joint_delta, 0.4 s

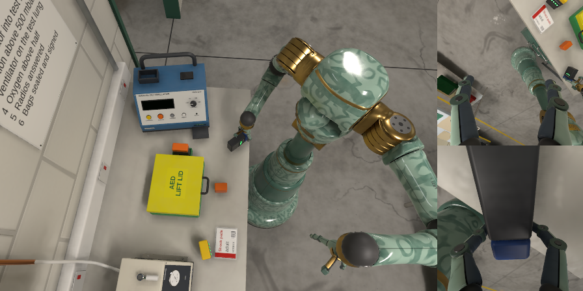R joints -33 25 -11 99 -164 61 -73, 112 -229 42, 0 0 -100, -4 -100 0, 46, tips 0 -30 97, 0 27 97. L joints 99 68 -83 107 -82 104 -50, 349 273 494, 0 0 -100, 0 -100 0, 83, tips 0 50 96, 0 -49 97. Torso joints 713. Camera 575 101 1245, -26 -29 -92, -75 66 1

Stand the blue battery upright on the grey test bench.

R500500500500500500500487t500508500i500495500
